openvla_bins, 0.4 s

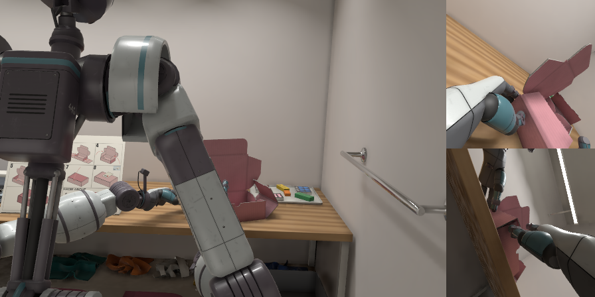R 47 249 1487, 56 13 82, -26 -91 32, 58, tips 89 108 107, 46 178 118, 7 194 120. L -117 204 1589, 94 34 7, 5 7 -100, 43, tips 25 -62 146, 30 -125 155, 6 -126 154. Base. Camera 1329, 3 -98 -17

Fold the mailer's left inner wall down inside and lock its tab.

130 117 131 84 119 109 127 128 128 128 128 128 128 128 128 128 129 128 127 128 128 128 126 124 145 135 128 128 128 128 128 128 128 128 128
